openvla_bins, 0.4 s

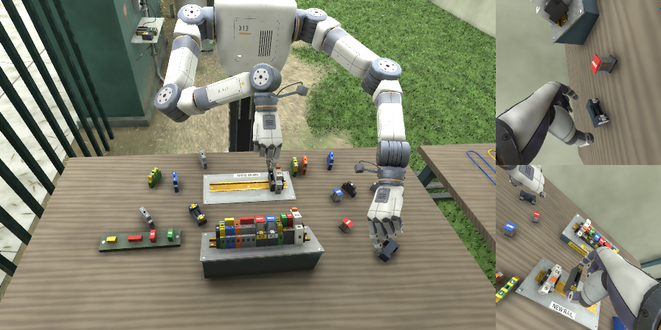R 64 -21 798, -5 69 72, 11 73 -68, 33, tips 15 14 124, 15 81 125, 6 43 65, -10 41 58, -21 40 53. L 374 193 719, 41 90 17, 76 -44 48, 54, tips 15 1 124, 15 -93 125, 6 -44 74, -10 -40 66, -22 -39 60. Base. Camera 693, 5 -69 -72

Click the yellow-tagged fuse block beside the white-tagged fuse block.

125 157 156 130 129 129 50 127 128 128 128 128 128 128 128 127 127 129 127 128 129 127 128 128 128 128 128 128 144 128 128 128 128 128 128 128 128 128 128 128 128 128 128 128 128 128 128
